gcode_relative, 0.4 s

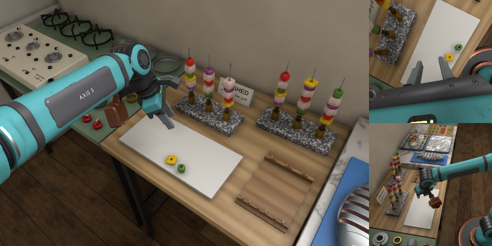R 573 13 132, 21 -30 -93, -83 -56 0, 40. Camera 120 -371 737, 55 41 -73, 54 -84 -6

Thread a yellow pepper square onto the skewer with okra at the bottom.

G91 G1 X-42.3 Y-21.2 Z-51.0 A-0.1 B-0.2 C-12.7 S40.2
